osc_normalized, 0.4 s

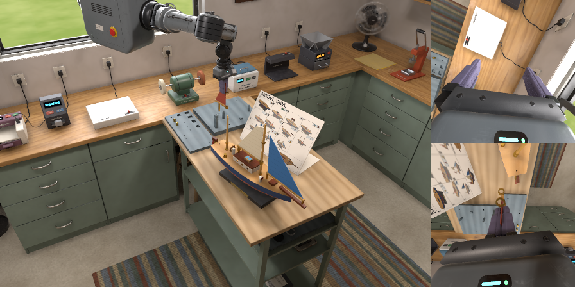R 182 -465 386, 0 0 -100, -97 25 0, 5. L 266 428 459, -34 4 -94, 21 98 -3, 94. Base. Camera -1086 -1342 1237, 64 47 -61, 59 -81 0

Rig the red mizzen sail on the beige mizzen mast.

[-0.404, -0.300, 0.202, 0.000, 0.000, 0.000, 0.99, 0.000, 0.000, 0.000, 0.000, 0.000, 0.000, -1.00, 0.000, 0.000, 0.000]
